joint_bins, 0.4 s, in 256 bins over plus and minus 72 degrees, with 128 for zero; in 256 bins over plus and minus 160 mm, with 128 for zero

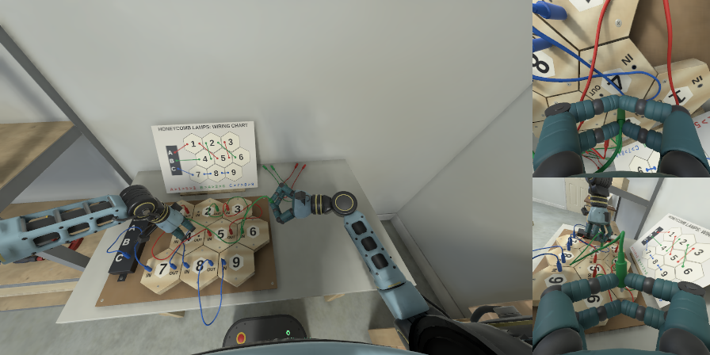R joints -1 20 -11 109 84 -63 6, 451 -45 186, 28 92 -28, 93 -19 31, 5, tips 18 -10 108, 19 11 108, -19 5 107, -19 -5 107. L joints 78 66 -105 110 -106 54 94, 445 255 85, 16 -16 -97, 70 71 0, 0, tips 19 3 110, 19 -7 110, -19 -9 108, -19 8 108. Torso joints 774. Base. Head -5 48. Camera 132 -6 672, 67 -6 -74, -9 -100 0

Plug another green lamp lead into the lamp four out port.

128 128 128 128 128 128 128 0 128 128 128 128 128 128 128 128 128 128 128 128 129 128 127 138 122 131 139 0 128 128 128 128 128 128 128 128 128 128 128 128 128 128 128 128 128 128
